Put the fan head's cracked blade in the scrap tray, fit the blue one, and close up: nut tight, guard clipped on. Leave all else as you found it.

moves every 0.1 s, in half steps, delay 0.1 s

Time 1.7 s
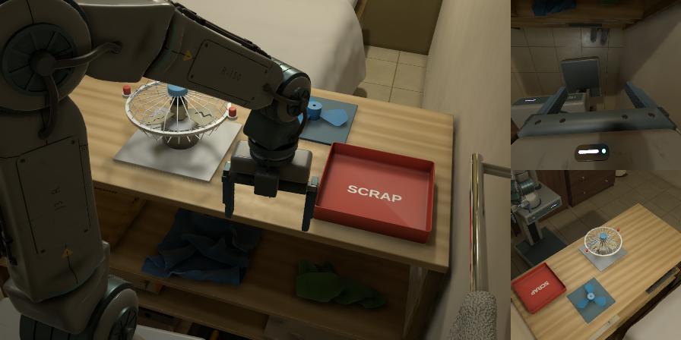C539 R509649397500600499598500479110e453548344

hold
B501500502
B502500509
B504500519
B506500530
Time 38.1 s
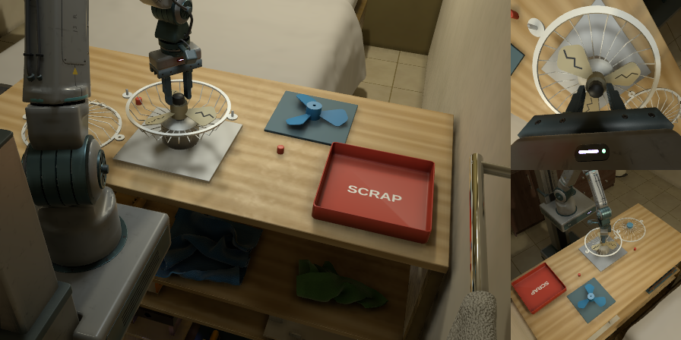C539 R459674523501600500410500456039e425559463

R500500500500526500500
R500500500
R500500500500500500500
R500500500500480500500
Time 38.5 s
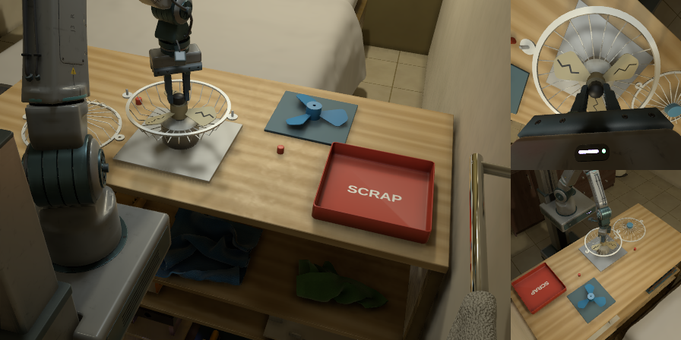C539 R459674522500600500406500467028e425559463

R500500500500448500500
R500500500500414500500
R500500500500390500500
R500500500498376499500
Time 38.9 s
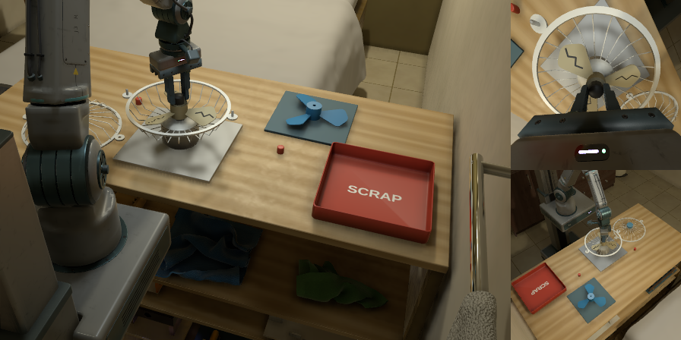C539 R459674522500600500434500425028e428559462

R500500500498372499500
R500500500498370499500
R500500500500370500500
R500500500500370500500
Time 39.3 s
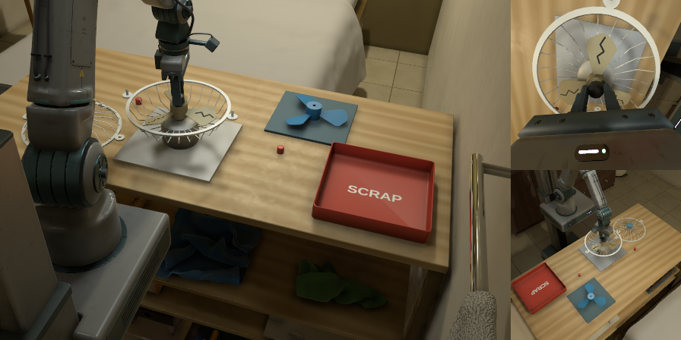C539 R459674522500600500517500401028e433558460

R500500500498372499500
R500500500498372499500
R502500501498372499500
R502500501498370499500
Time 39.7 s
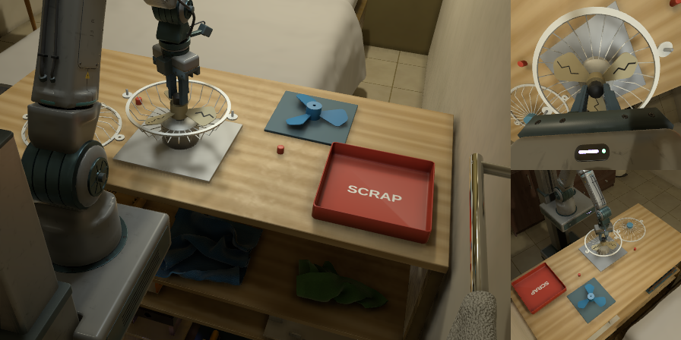C539 R459674522500600500587500450028e438558459

R502500501499370497500
R502500501499372497500
R500500500499372497500
R500500500499370497500
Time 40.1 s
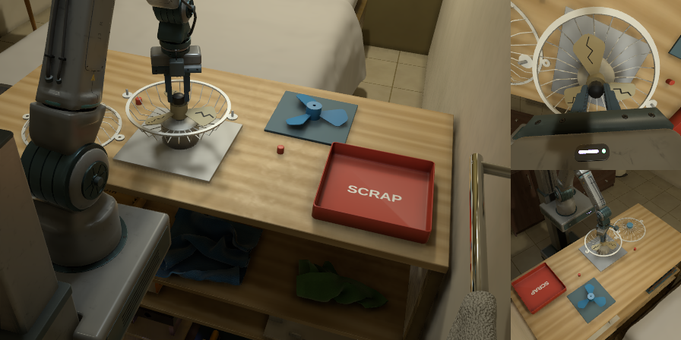C539 R459674522499600500593501536028e443558457

R500500500499370497500
R500500500501372498500
R500500500501372498500
R500500500501372498500
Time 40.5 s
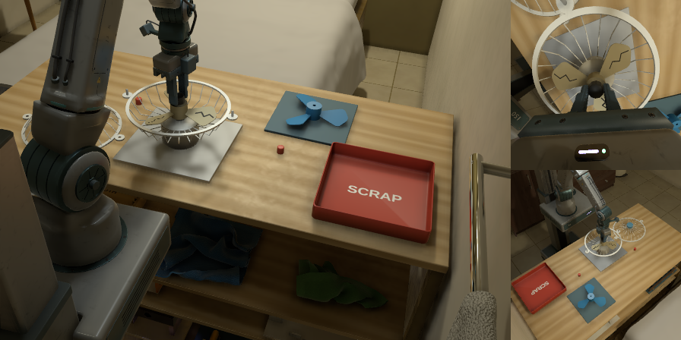C539 R459674522500600499531501595028e448559456

R500500500501370498500
R500500500501386498500
R500500500500412500500
R500500500500444500500
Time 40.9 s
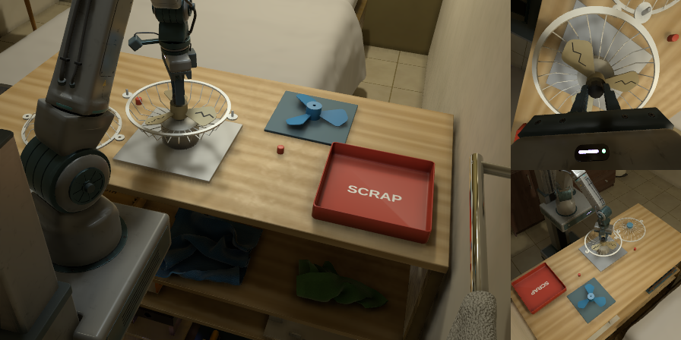C539 R459674522500600500456500590028e453559454

R500500500500474500500
hold
hold
R500500500500500500512
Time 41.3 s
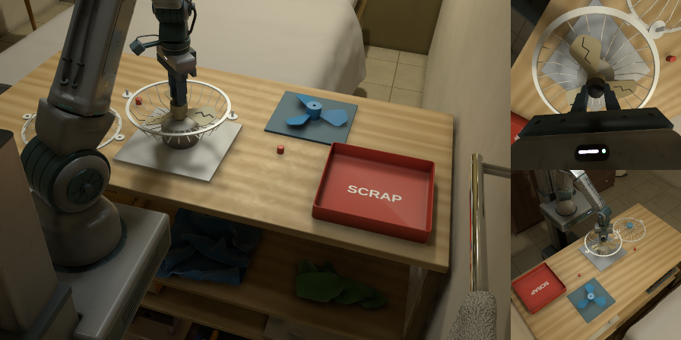C539 R459674522500600500446500584028e453559454

hold
hold
hold
R500500500500506500500
R500500500500534500500
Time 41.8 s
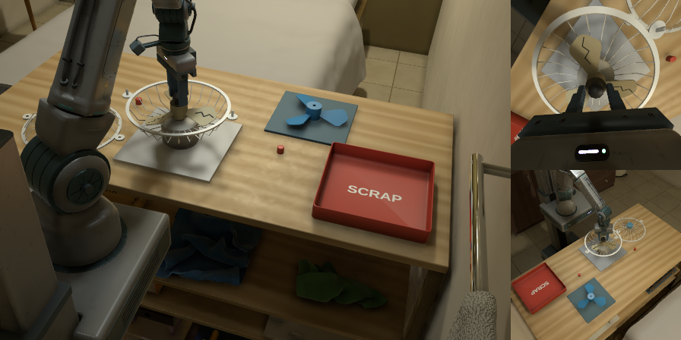C539 R459674522500600500446500584040e453559454

R500500500502568501500
R500498500502600501500
R500498500500618500500
R500500500500628500500
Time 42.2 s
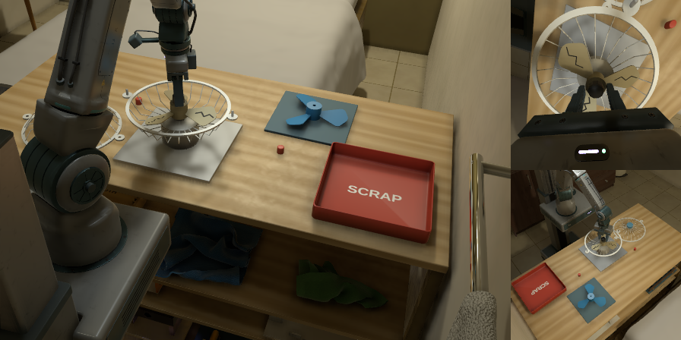C539 R459673522500600500505500600040e449559455

R500500500502630501500
R500500500502630501500
R500500500502628501500
R499500502499628502500
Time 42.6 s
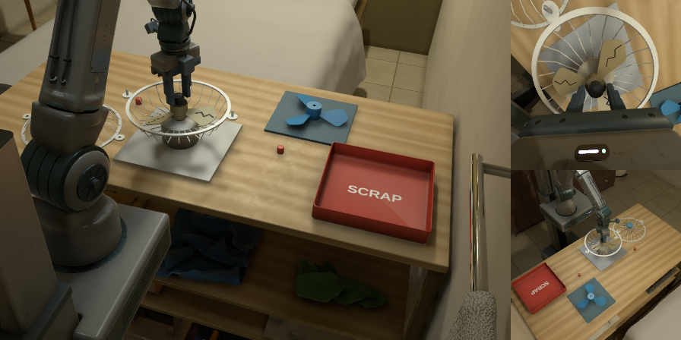C539 R459674523500600501581499559040e444558457

R500500500499628502500
R500500500500628500500
R500500500502628501500
R500500500502630501500
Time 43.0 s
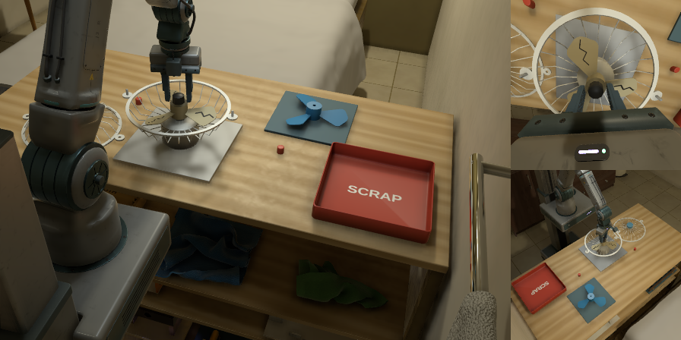C539 R459674523500600500597500476040e439558458

R501500498502630501500
R500500500500628500500
R500500500499628502500
R500500500501628503500
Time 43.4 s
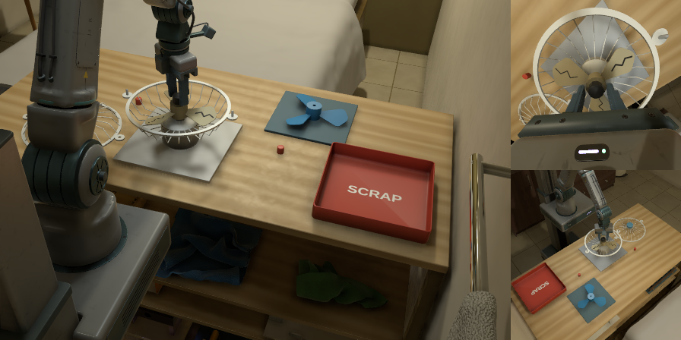C539 R459674523500600500542500409040e434558460

R500500500502630501500
R498500499500630500500
R500500500500628500500
R502500501502628501500
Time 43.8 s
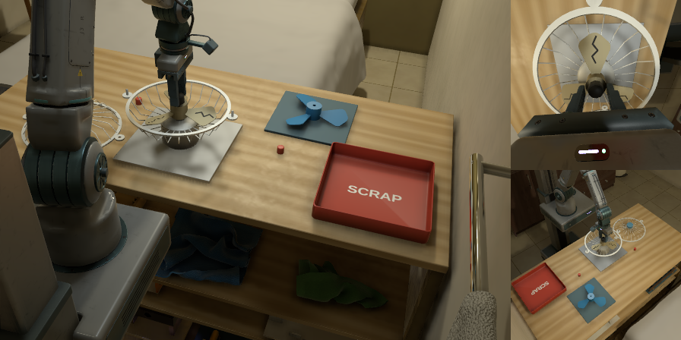C539 R459674522500600500456500410040e429559462

R500498500502624501500
R498500499500602500500
R500500500500572500460e491502503
R500500500500538500500
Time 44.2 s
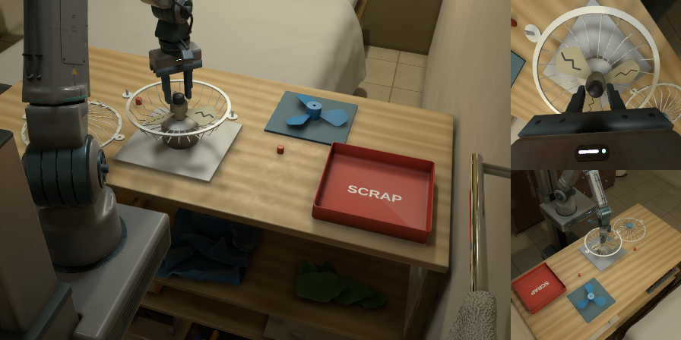C539 R459674523500600500410500456040e426559463

R501500498500516500500
hold
R501500498500494500500
R501500498500464500500
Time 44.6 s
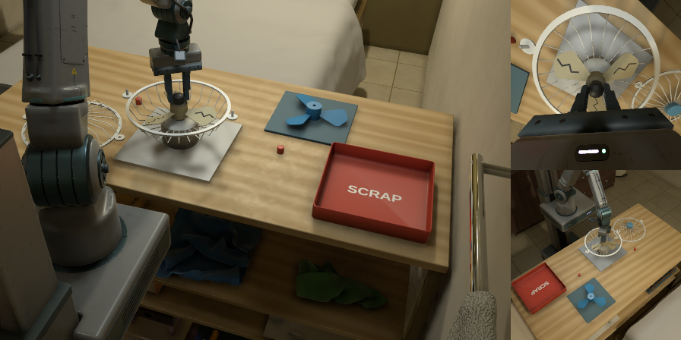C539 R459674523500600500406500466028e425559463

R501500498500430500500
R501500498498400499500
R501500498498382499500
R501498498498372499500
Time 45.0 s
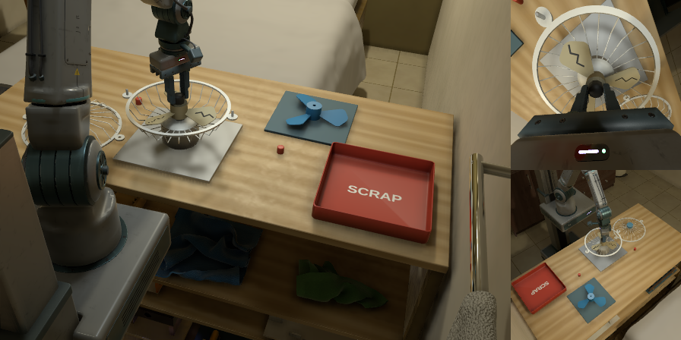C539 R459674523500600500442500418028e429559462

R503498499498370499500
R503498499498370499500
R503498499498370499500
R502498501498370499500
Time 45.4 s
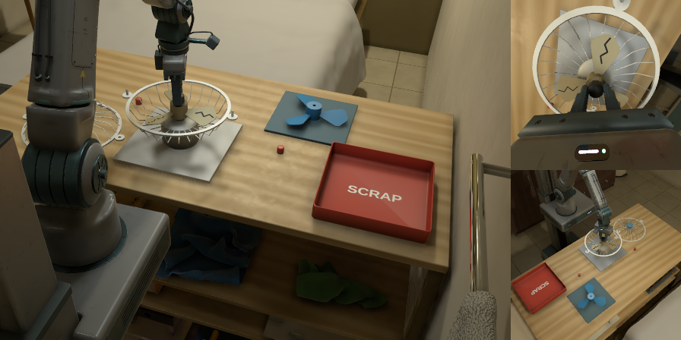C539 R459674522500600500527500404028e434558460

R502498501499372497500
R502498501499372497500
R503498502499370497500
R502500501498370499500
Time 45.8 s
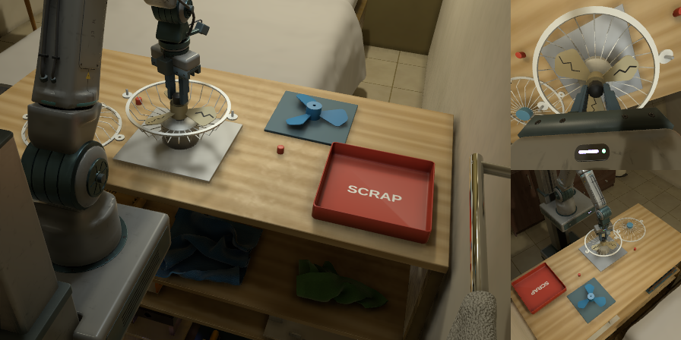C539 R459674522500600500592500460028e439558458

R501500503499370497500
R501500503499370497500
R501500503499372497500
R501500503499372497500
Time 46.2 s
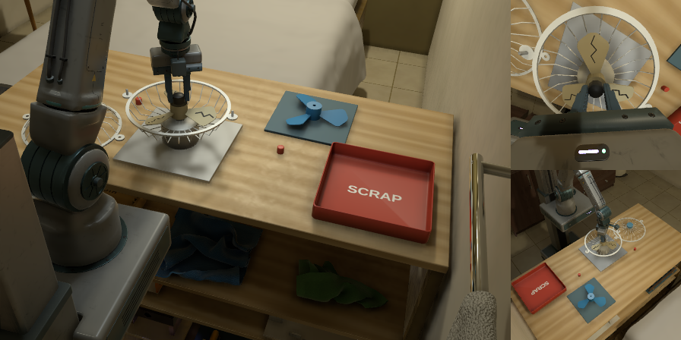C539 R459673522500600500589500546028e444558457

R501500503501370498500
R499500502501370498500
R499500502501370498500
R499500502501372498500
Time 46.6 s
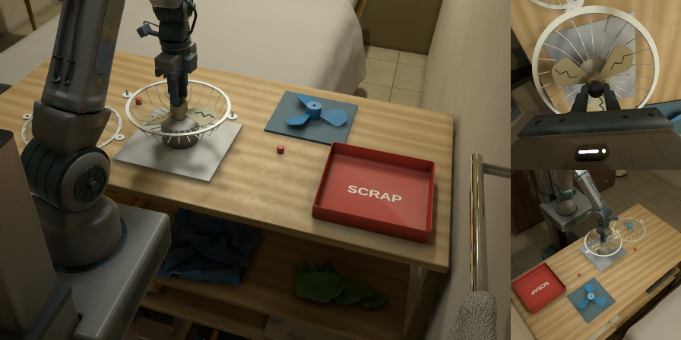C539 R459673522500600499520500598028e449559455

R499500502500376500500
R497500501500398500500
R497500501500426500500
R498500499500460500500
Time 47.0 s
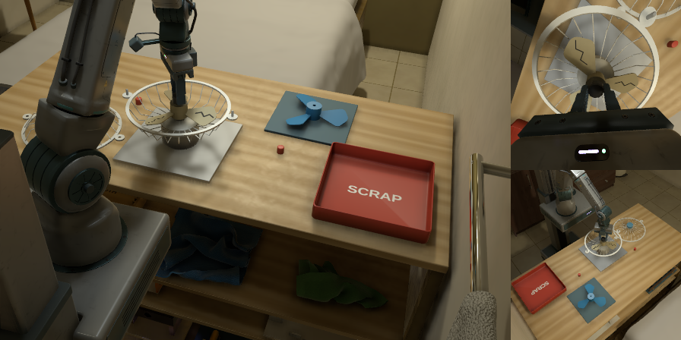C539 R459673523500600500452500588028e453559454

hold
hold
hold
R498500499500502500512
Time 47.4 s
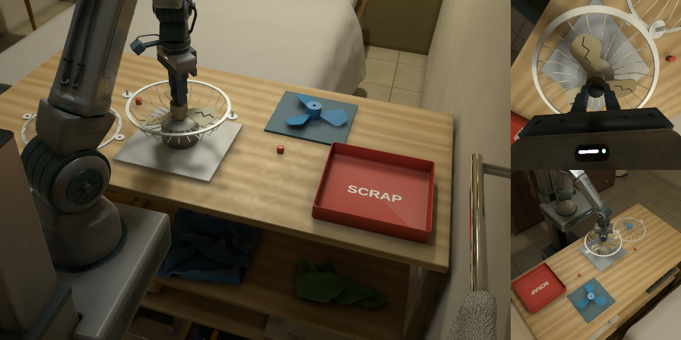C539 R459673523500600500446500584028e454559454

hold
hold
hold
R500500500500518500500
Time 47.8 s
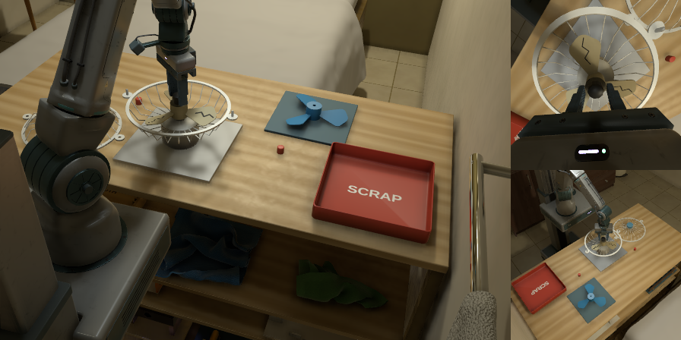C539 R459673522500600500446500584040e454559454

R500500500500552500500
R500500500500586500500
R500498500502612501500
R500498500502624501500
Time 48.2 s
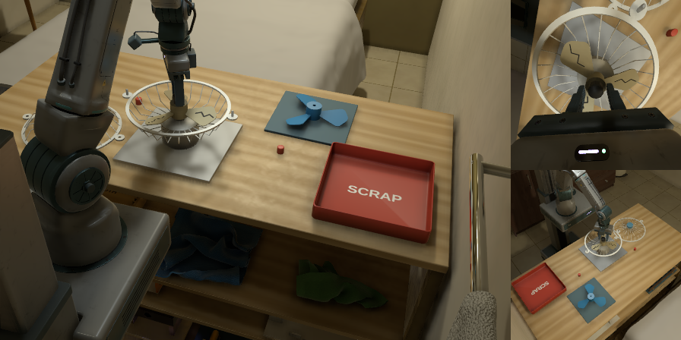C539 R459673522500600500494500600040e450559455

R500500500502628501500
R500500500500628500500
R500500500499628502500
R500500500501628503500
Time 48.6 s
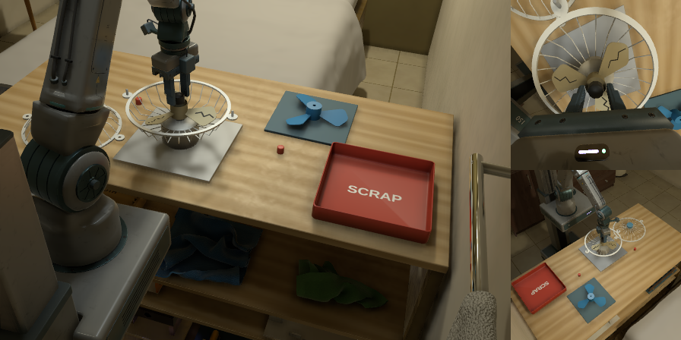C539 R459673522500600500573500568040e445558456

R502500501502628501500
R500500500500630500500
R500500500500630500500
R500500500502628501500
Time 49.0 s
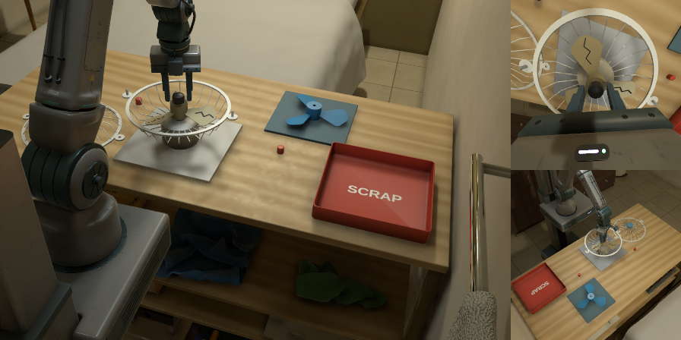C539 R459673523500600500599500486040e440558458

R500500500502628501500
R498500499502628501500
R500500500499630502500
R500500500499628502500
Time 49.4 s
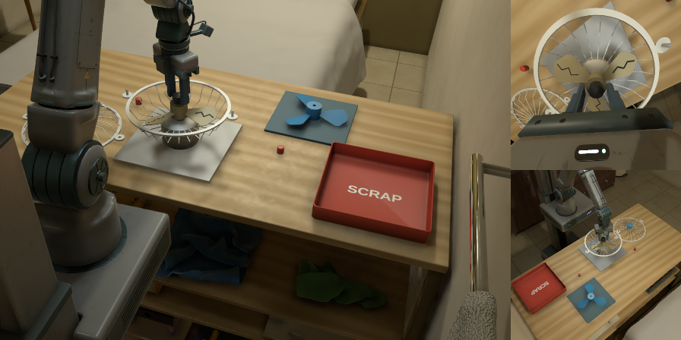C539 R459673522500600500552500414040e435558459

R500500500502628501500
R500500500502628501500
R501500498502630501500
R500500500500630500500
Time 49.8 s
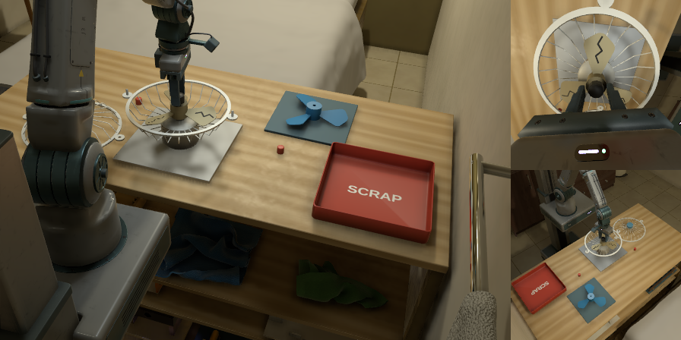C539 R459673522500600500466500406040e431558461

R500500500500628500500
R500498500502614501500
R501500498502588501500
R500500500500556500460
